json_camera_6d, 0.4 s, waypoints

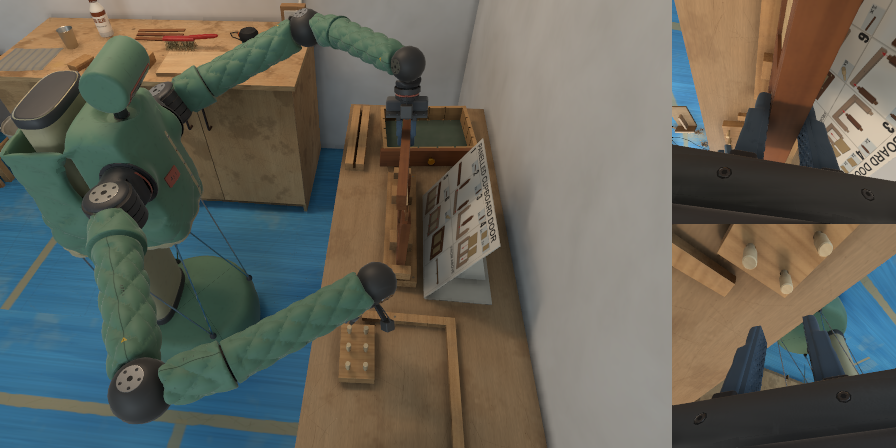R 37 225 1106, -23 48 85, -64 58 -51, 34. L 198 -235 1230, 6 85 53, 98 4 -18, 24. Base. Camera 1096, -3 -66 -75
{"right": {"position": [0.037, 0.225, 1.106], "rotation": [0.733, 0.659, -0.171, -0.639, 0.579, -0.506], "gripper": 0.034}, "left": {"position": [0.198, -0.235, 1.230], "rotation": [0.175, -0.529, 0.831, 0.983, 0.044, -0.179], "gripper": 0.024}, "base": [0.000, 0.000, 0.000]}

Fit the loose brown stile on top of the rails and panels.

{"right": {"position": [0.038, 0.247, 1.115], "rotation": [0.771, 0.617, -0.160, -0.598, 0.613, -0.517], "gripper": 0.034}, "left": {"position": [0.208, -0.231, 1.241], "rotation": [0.122, -0.548, 0.828, 0.993, 0.068, -0.101], "gripper": 0.000}, "base": [0.000, 0.000, 0.000]}
